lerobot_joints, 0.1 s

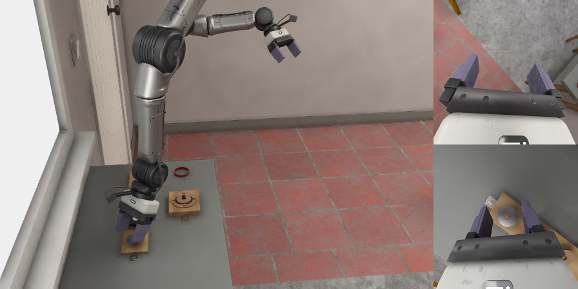R joints -49 44 -34 56 6 -25 3, -262 -593 53, -36 -37 -86, -70 71 -1, 57. L joints -26 2 -1 121 42 -65 127, 314 131 264, 47 -60 -64, -75 -65 6, 94. Torso joints 628. Base. Camera -108 -1610 911, 7 86 -51, 100 -9 -1
{"right_j1.pos": -48.6, "right_j2.pos": 44.4, "right_j3.pos": -33.9, "right_j4.pos": 56.1, "right_j5.pos": 6.1, "right_j6.pos": -25.1, "right_j7.pos": 3.2, "right_grip.pos": 60, "left_j1.pos": -25.7, "left_j2.pos": 1.7, "left_j3.pos": -0.9, "left_j4.pos": 121.3, "left_j5.pos": 41.8, "left_j6.pos": -64.8, "left_j7.pos": 126.8, "left_grip.pos": 100, "t1.pos": 628.1, "forward.pos": 0.0, "left.pos": 0.0, "turn_left.pos": 0.0}

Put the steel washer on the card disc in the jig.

{"right_j1.pos": -46.3, "right_j2.pos": 43.0, "right_j3.pos": -34.9, "right_j4.pos": 52.7, "right_j5.pos": 6.6, "right_j6.pos": -24.0, "right_j7.pos": 2.1, "right_grip.pos": 60, "left_j1.pos": -25.7, "left_j2.pos": 1.7, "left_j3.pos": -0.9, "left_j4.pos": 121.3, "left_j5.pos": 41.8, "left_j6.pos": -64.7, "left_j7.pos": 126.8, "left_grip.pos": 100, "t1.pos": 628.1, "forward.pos": 0.0, "left.pos": 0.1, "turn_left.pos": 0.0}
